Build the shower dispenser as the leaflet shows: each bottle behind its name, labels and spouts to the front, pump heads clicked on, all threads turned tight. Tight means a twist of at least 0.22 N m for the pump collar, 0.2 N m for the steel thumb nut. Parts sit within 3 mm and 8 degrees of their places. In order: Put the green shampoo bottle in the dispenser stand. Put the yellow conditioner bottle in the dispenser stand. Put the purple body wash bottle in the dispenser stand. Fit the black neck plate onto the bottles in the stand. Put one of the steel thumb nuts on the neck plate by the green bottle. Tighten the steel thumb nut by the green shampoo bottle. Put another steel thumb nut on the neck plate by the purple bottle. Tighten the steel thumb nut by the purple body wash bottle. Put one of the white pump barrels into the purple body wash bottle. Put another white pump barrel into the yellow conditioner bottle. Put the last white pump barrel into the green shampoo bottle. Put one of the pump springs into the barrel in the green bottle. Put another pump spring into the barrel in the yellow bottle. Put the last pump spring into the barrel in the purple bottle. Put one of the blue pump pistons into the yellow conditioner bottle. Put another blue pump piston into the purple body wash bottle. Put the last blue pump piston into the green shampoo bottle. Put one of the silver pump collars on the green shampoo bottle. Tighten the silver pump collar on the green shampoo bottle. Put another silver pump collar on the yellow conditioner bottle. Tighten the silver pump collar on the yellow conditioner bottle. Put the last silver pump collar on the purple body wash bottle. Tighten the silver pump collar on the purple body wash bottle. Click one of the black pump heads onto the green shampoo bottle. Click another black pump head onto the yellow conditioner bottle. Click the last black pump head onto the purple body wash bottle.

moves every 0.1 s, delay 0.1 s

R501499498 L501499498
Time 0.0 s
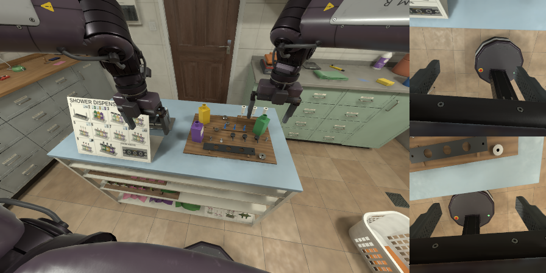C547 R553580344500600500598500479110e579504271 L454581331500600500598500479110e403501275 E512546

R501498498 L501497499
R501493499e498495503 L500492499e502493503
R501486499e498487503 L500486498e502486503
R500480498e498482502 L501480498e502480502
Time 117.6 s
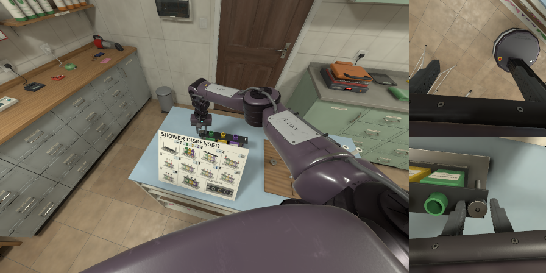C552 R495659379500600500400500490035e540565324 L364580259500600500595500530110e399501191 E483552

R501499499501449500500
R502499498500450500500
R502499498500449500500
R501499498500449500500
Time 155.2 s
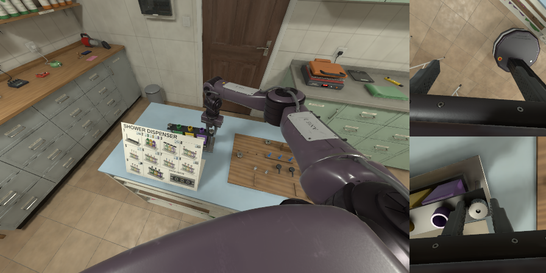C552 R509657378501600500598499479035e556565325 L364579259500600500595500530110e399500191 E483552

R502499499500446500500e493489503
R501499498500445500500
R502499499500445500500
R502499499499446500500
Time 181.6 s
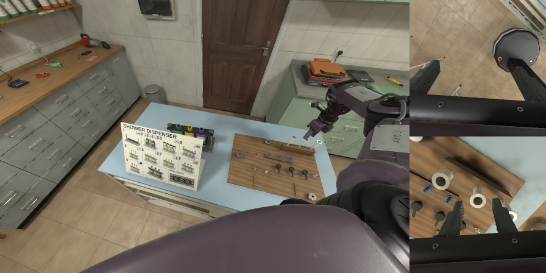C552 R641651365500600500593501536042e606557303 L364578259500600500595500530110e398500192 E483552

R500505498
R500512498
R500513498
R499510498501500500460
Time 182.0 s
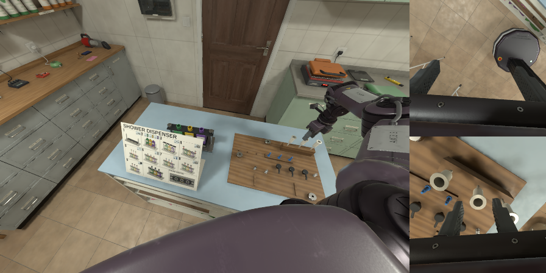C552 R642654364500600500594501535042e605559304 L364578259500600500595500530110e398500192 E483552

R499505498501500500460
R500500498500501500460
hold
hold
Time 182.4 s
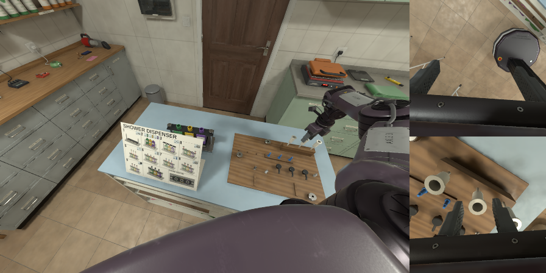C552 R642657364499600500594501535042e605560303 L364578259500600500595500530110e398500192 E483552

R499499499500500500466
hold
R499499498
hold
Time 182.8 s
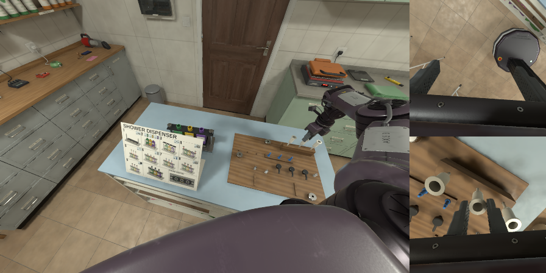C552 R642657365499600500594501535025e605560304 L364578259500600500595500530110e398500192 E483552

hold
hold
hold
R499496498
R499492498
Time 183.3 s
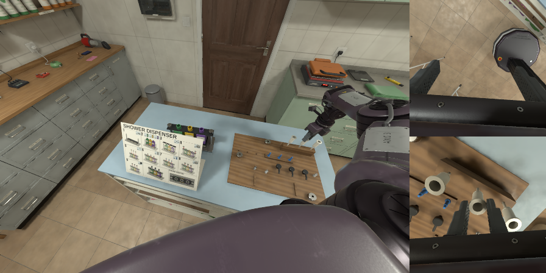C552 R642657364499600500594501535025e605560304 L364578259500600500595500530110e398500192 E483552

R499488499
R499484499
R499481498
R499480498
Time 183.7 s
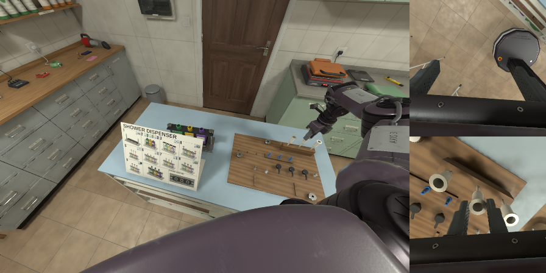C552 R642652364499600500594501535025e606558303 L364578259500600500595500530110e398500192 E483552

R499479498
R499479498
R498475498
R496470498
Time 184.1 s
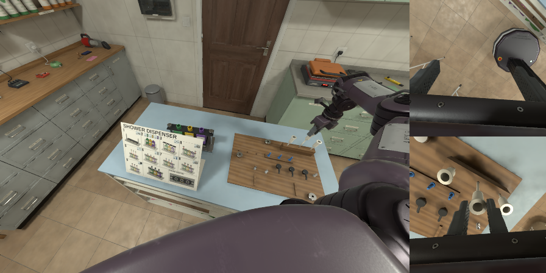C552 R642643364499600500594501535025e608554301 L364578259500600500595500530110e398500192 E483552

R493466499
R490464499
R486465499e501481496
R471472501e503478492
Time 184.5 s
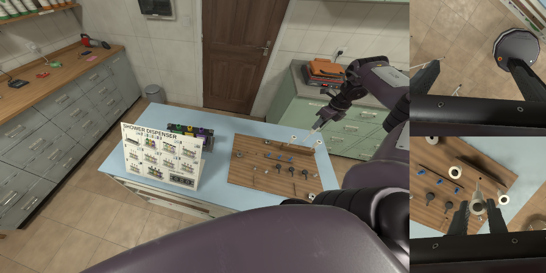C552 R638627365499600500594501535025e611546297 L364578259500600500595500530110e398500192 E483552

R454481503e503482492
R444490504e501490496
R441496505e498495501
R441498505500500500500e495496505
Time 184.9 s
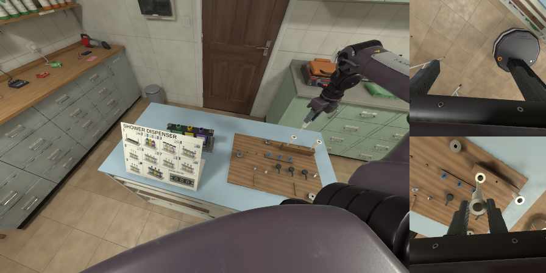C552 R618621367500600500594500535025e612541295 L364578259500600500595500530110e398500192 E483552

R441498505e491494510
R442498505
R442498506500501501500
R441498505
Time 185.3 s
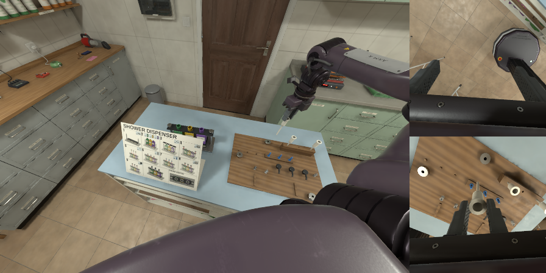C552 R592620370500600500594500534025e607539300 L364578259500600500595500530110e398500192 E483552

R441498505
R442498505e474491522
R442498505e471490522
R443498505e468492522
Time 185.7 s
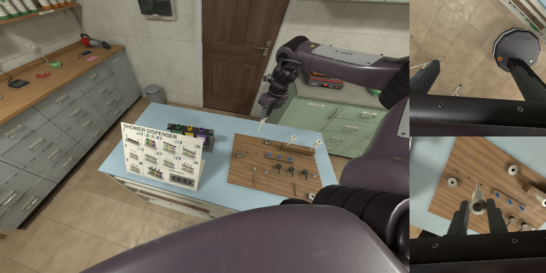C552 R570620372500600500594500534025e600536306 L364578259500600500595500530110e398500192 E483552

R442498505
R443498505
R443498506
R443498506e455496518
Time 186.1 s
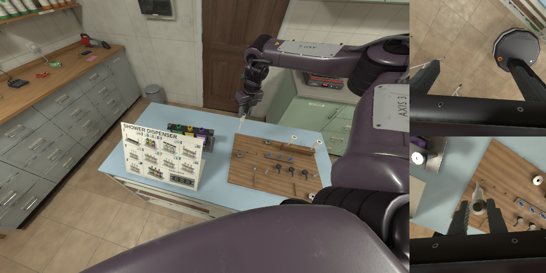C552 R544619375500600500594500534025e586534316 L364578259500600500595500530110e399500191 E483552

R443498505501501500500e450493515
R443498505e448496512
R444498505e446502510
R447499505e447505506
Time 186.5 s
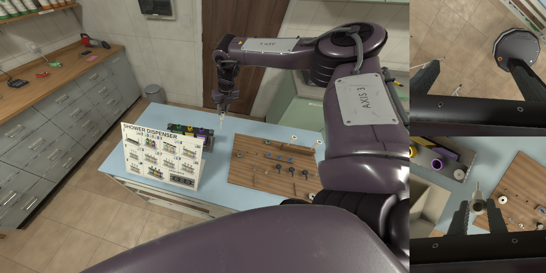C552 R518619378501600500594499533025e565531322 L364579259500600500595500530110e399500191 E483552

R452500504
R465502503
R479505501
R492504500
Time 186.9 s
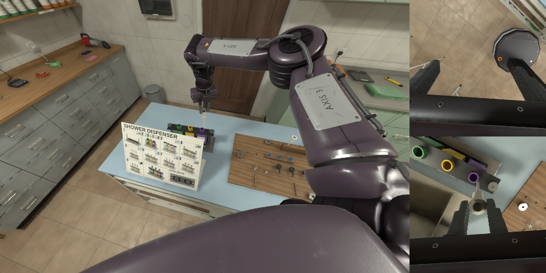C552 R497619380501600500594499533025e545534324 L364579259500600500595500530110e399500191 E483552

hold
R502499499
hold
hold
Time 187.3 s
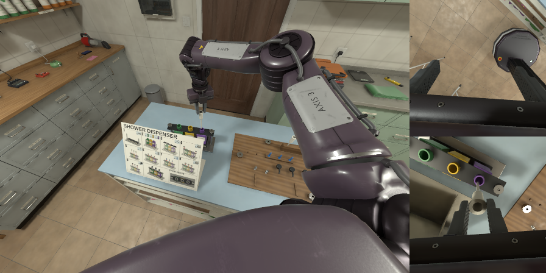C552 R494620380500600501594500533025e542535324 L364578259500600500595500530110e399500191 E483552

hold
hold
R504500499
R506500499
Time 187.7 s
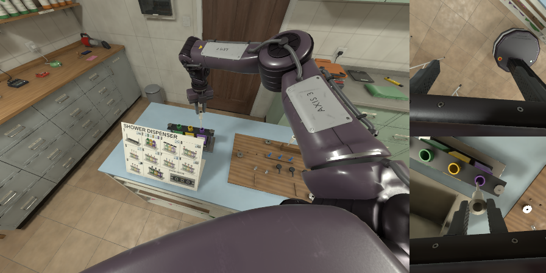C552 R494620380500600501594500533025e542535323 L364579259500600500595500530110e399500191 E483552

hold
hold
hold
hold
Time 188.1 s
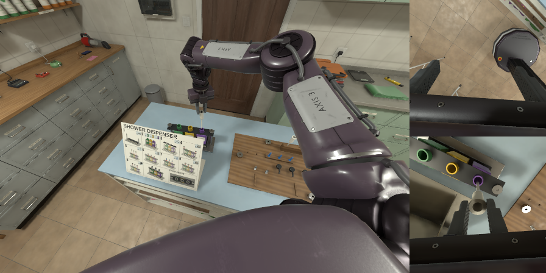C552 R495620381500600501594500533025e542535324 L364578259500600500595500530110e399500191 E483552

R502513499
R502526499
R502533500
R502534500
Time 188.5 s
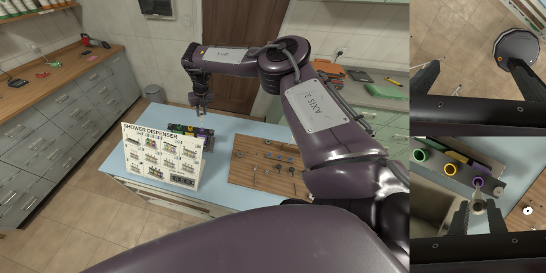C552 R495626381500600500594500533025e542539325 L364579259500600500595500530110e399500191 E483552

R502531499
R502522499
R502511499
hold
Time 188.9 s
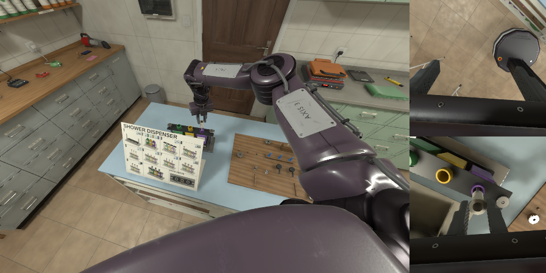C552 R495640381500600500594500533025e541546325 L364579259500600500595500530110e399500191 E483552

hold
hold
hold
hold
R502500498
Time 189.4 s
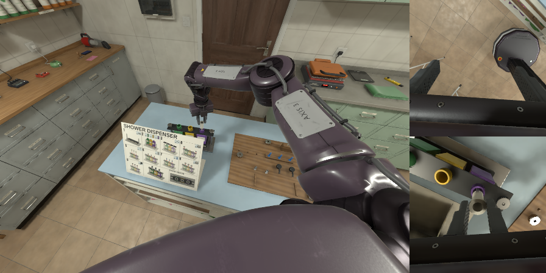C552 R495640381500600501594500533025e541547325 L364578259500600500595500530110e399500191 E483552

R502502498
R502504498
R502504499
R501502499
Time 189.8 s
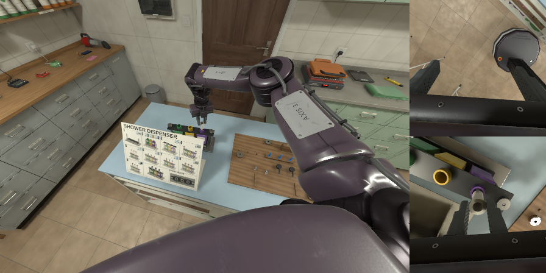C552 R495642381500600501594500533025e541548325 L364578259500600500595500530110e399500191 E483552

R501501499
R502501499
R502501498
R502501498
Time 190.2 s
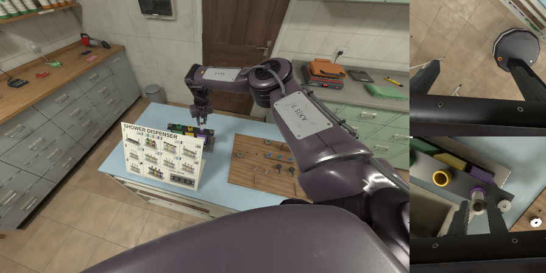C552 R495643381500600501594500533025e540548325 L364579259500600500595500530110e399500191 E483552

R502502498
R502502499
R502503499
R502504498
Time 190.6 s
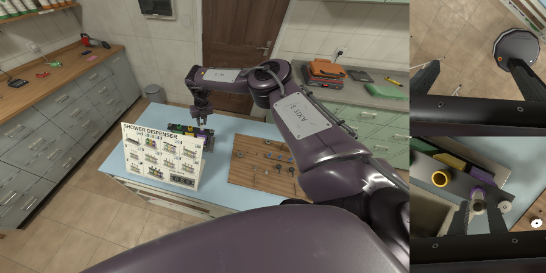C552 R495644381500600501594500533025e540549325 L364578259500600500595500530110e399500191 E483552

R502505498
R501505499
R501504499
R502504498
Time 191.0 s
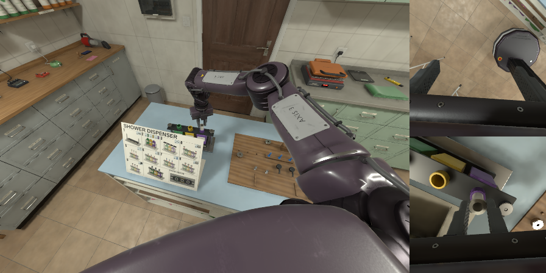C552 R495646381500600501594500533025e540550325 L364578259500600500595500530110e399500191 E483552

R502505498
R502505498
R501505499
R501505499
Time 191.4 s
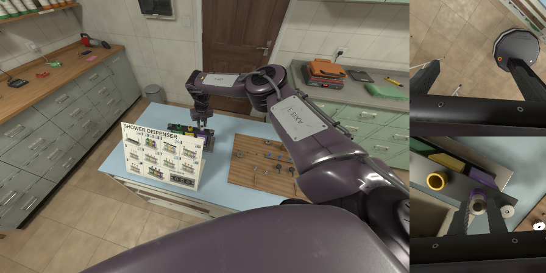C552 R495649381500600501594500533025e540552325 L364579259500600500595500530110e399500191 E483552

R501504498
R502504498
R502505499
R502505499e493504498
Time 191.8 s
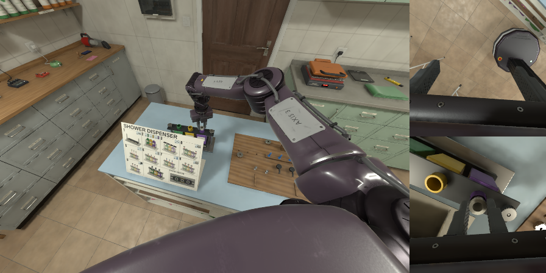C552 R495651381500600501594500533025e539554325 L364579259500600500595500530110e399500191 E483552

R502505498e494502499
R502504499
R502503498
R502502498
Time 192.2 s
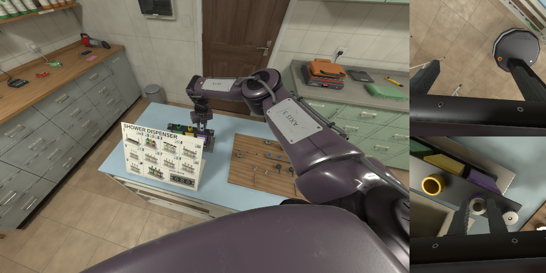C552 R495653381500600501594500533025e538554325 L364578259500600500595500530110e399500191 E483552

hold
hold
R501499499
hold
hold
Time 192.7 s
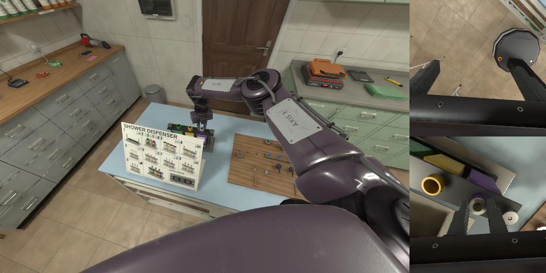C552 R495653381500600501594500533025e537554325 L364579259500600500595500530110e399500191 E483552

hold
R502501498500501500512
R503502498
hold
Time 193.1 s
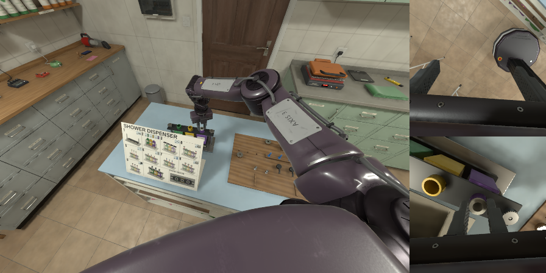C552 R495653381500600501595500532030e537554325 L364578259500600500595500530110e399500191 E483552

hold
hold
hold
R501498498
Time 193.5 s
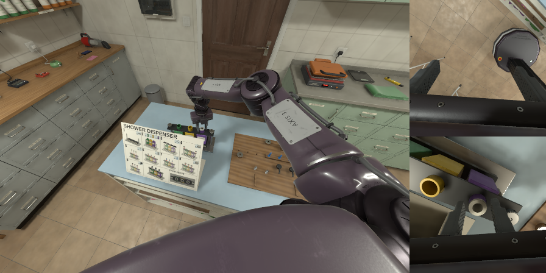C552 R495654381500600500595500532037e537555325 L364579259500600500595500530110e399500191 E483552

R501497498
R502492498
R502487498
R502486499
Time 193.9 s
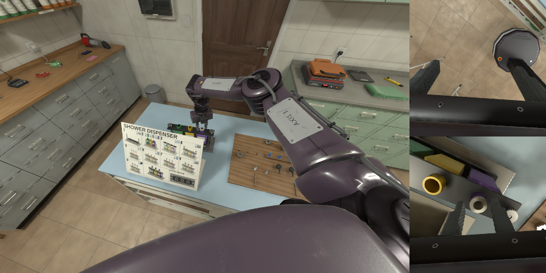C552 R495652381500600501595499532037e538554325 L364578259500600500595500530110e399500191 E483552

R502488499
R502493498
hold
hold
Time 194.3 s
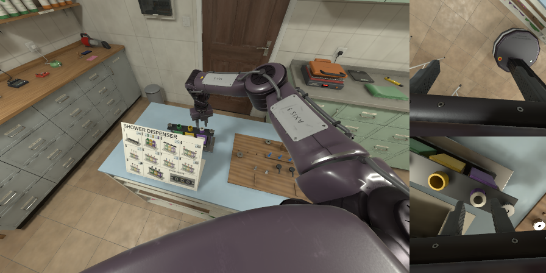C552 R495648381500600500595500532037e539551325 L364578259500600500595500530110e399500191 E483552

R502499499
B499499500
B495492499
B489482497
R505499498500500501500 B486477497
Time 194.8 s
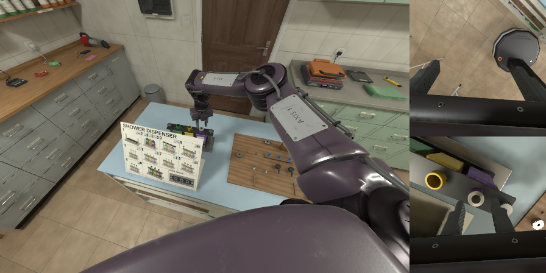C552 R496648381501600500595499532037e540551325 L365579259501600500595499530110e400500191 E483552

B488481497
hold
hold
hold
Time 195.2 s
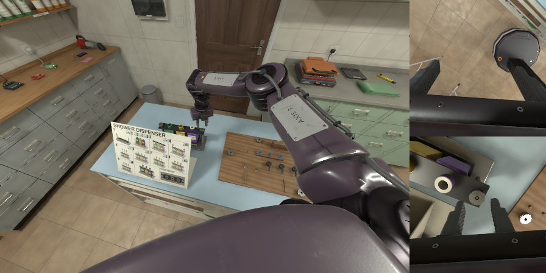C552 R494647382499600500595501532037e535551326 L363577259499600500595501530110e395500192 E483552

hold
hold
hold
hold
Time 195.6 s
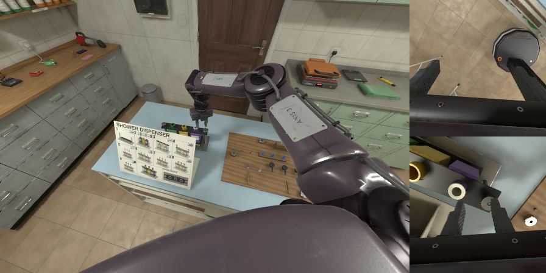C552 R496648381501600500595499532037e541551324 L365579259501600500595499530110e401500191 E483552

hold
hold
hold
R512500498 L498501500
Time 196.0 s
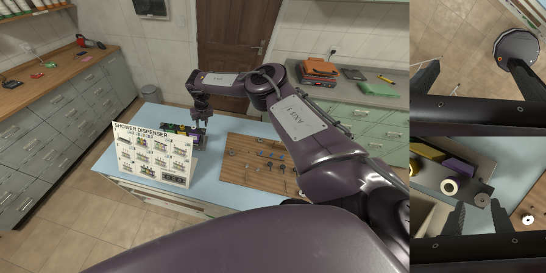C552 R495648381500600500595500532037e538551326 L364578259500600500595500530110e398500191 E483552

R530499495
R547499493
R557499492
R561500492500499500500e547492496
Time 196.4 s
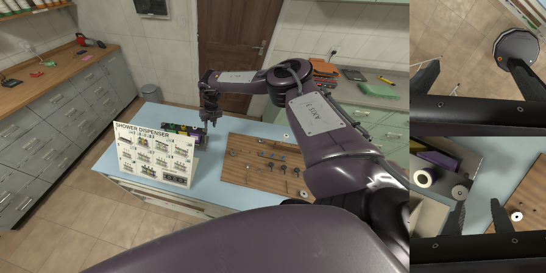C552 R510648379500600500595500532037e553549326 L365578259500600500595500530110e400500191 E483552

R559501492e542493493
R556501492e543499490
R557500492e544505487
R558500491e539501485
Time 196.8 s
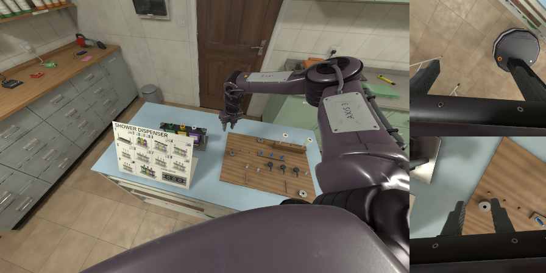C552 R539649376500600501594500533037e579547321 L364579259500600500595500530110e399500191 E483552

R559501491500499500503e536499483
R559500492e536507481
R559500492e531507481
R559501492
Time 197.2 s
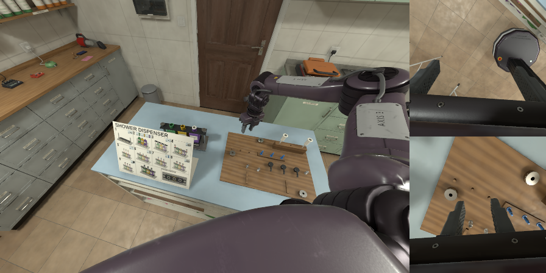C552 R561649373500600501594500534037e592548315 L364578259500600500595500530110e399500191 E483552

R557500492500499500500
R558500492
R558501492
R558500492
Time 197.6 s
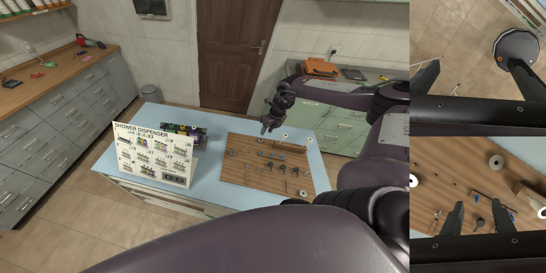C552 R590649370500600500594500535040e606549303 L364578259500600500595500530110e398500191 E483552

R558500492
R558500492500499500500
R558501491
R558500491
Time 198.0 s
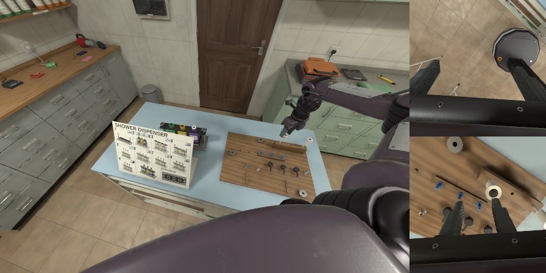C552 R613649367499600500593501536040e610551299 L364578259500600500595500530110e398500192 E483552

R556500492500500499500
R552500492
R546500493e490513512
R535499495500499499500
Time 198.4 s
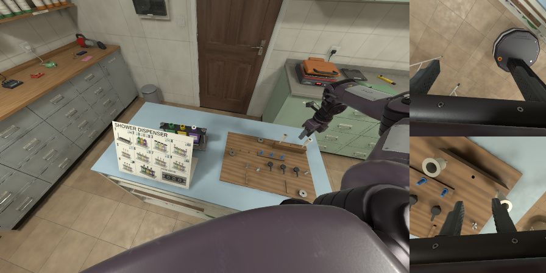C552 R637650364500600500593500536040e610553299 L364578259500600500595500530110e398500192 E483552

R523500495
R511499498
R503498498
hold
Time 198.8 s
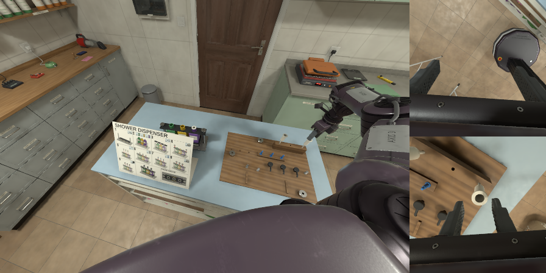C552 R646651363500600500593500537040e606558303 L364579259500600500595500530110e398500191 E483552

hold
hold
hold
R498499499
R497498498
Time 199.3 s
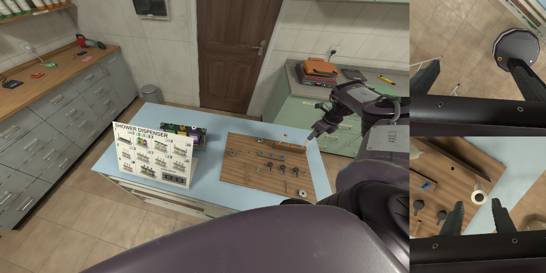C552 R646651363500600500593500536040e606558303 L364578259500600500595500530110e398500192 E483552

hold
hold
hold
hold
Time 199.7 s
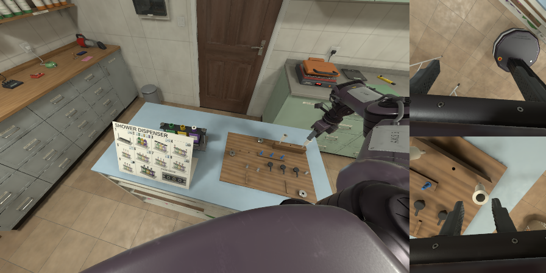C552 R646650363500600500593500536040e606557303 L364578259500600500595500530110e398500192 E483552

R500506501
R501513502
R501514501
R500511500500500500460
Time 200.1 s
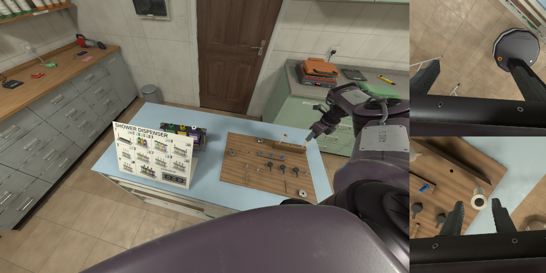C552 R646654364500600500593500536040e604560305 L364579259500600500595500530110e398500192 E483552

R499506499500501500500
hold
R500499498501501500500
hold
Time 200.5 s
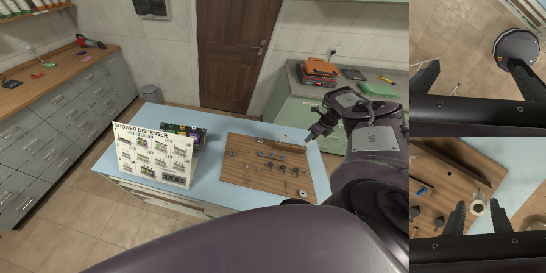C552 R646657364500600500593500536028e602563307 L364579259500600500595500530110e398500191 E483552

hold
hold
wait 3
R499496498
R499492498
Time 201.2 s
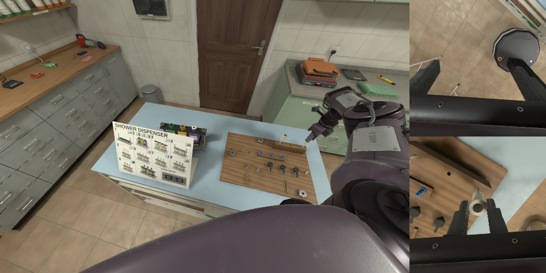C552 R646657364500600500594500535025e602563306 L364579259500600500595500530110e398500192 E483552

R499487498
R499483498
R499481497
R498480497
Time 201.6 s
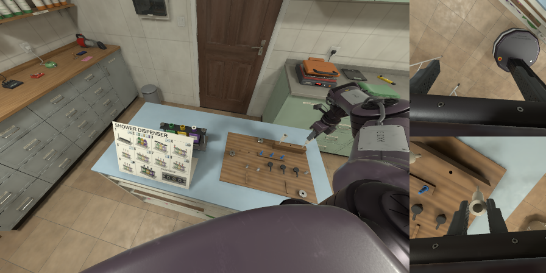C552 R646652364500600500594500535025e604560305 L364578259500600500595500530110e398500191 E483552

R499480498
R499479498
R499474499
R499469499
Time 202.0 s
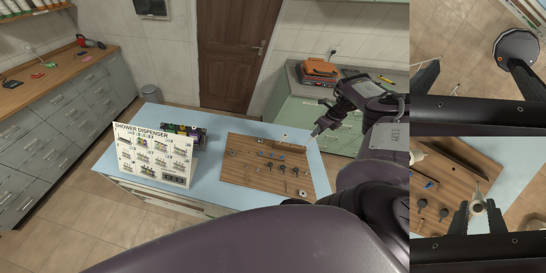C552 R646642364500600500594500535025e606554303 L364578259500600500595500530110e398500192 E483552

R499461498
R498455497
R498462497
R498475497
